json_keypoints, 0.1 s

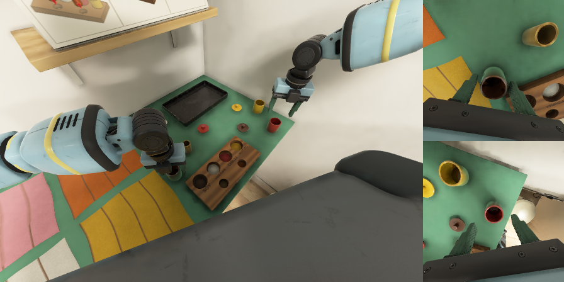R 498 -408 104, 0 0 -100, -52 -86 0, 69. L 423 35 41, 0 -1 -100, -20 -98 1, 62. Base. Head -19 54. Camera 197 -24 480, 55 -19 -81, -32 -95 0
{"right": {"points": [498.9, -408.3, 224.0, 521.4, -370.3, 103.8, 475.3, -446.4, 104.1]}, "left": {"points": [423.3, 35.9, 160.9, 415.2, -5.1, 41.1, 431.7, 75.3, 40.7]}, "base": [0.0, 0.0, 0.000], "head": [-0.330, 0.948]}

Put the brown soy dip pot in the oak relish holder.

{"left": {"points": [423.3, 36.0, 160.9, 415.7, -2.3, 41.1, 431.1, 72.7, 40.6]}, "base": [-0.1, 0.1, 0.000]}
